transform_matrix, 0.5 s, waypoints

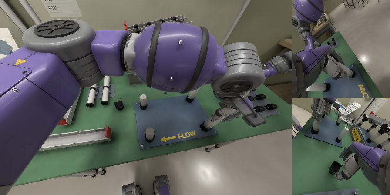R 387 -485 934, 0 0 -100, 42 91 0, 55, tips 15 12 125, 24 81 125, 6 82 126, -10 40 66. L 266 -293 969, 0 4 -100, 0 100 4, 20, tips 16 -27 124, 24 -59 126, 7 -63 125, -10 -43 55. Base. Head -11 52. Camera 168 -15 1278, 60 -12 -79, -20 -98 0
right matrix: -0.907 0.422 -0.001 0.387 0.422 0.907 0.001 -0.485 0.001 0.000 -1.000 0.934; gripper: 0.055; thumb: 0.015 0.012 0.125; index: 0.024 0.081 0.125; middle: 0.006 0.082 0.126; ring: -0.010 0.040 0.066
left matrix: -1.000 0.002 0.003 0.266 0.002 0.999 0.043 -0.293 -0.003 0.043 -0.999 0.969; gripper: 0.020; thumb: 0.016 -0.027 0.124; index: 0.024 -0.059 0.126; middle: 0.007 -0.063 0.125; ring: -0.010 -0.043 0.055
base: 0.000 0.000 0.000
head: -0.199 0.913

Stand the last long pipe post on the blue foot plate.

right gripper: 0.054; index: 0.023 0.081 0.125; middle: 0.006 0.081 0.126
left matrix: -1.000 0.002 0.003 0.266 0.002 0.999 0.043 -0.293 -0.003 0.043 -0.999 0.957; gripper: 0.005; thumb: 0.017 -0.042 0.120; index: 0.022 -0.051 0.123; middle: 0.006 -0.056 0.122
head: -0.201 0.913
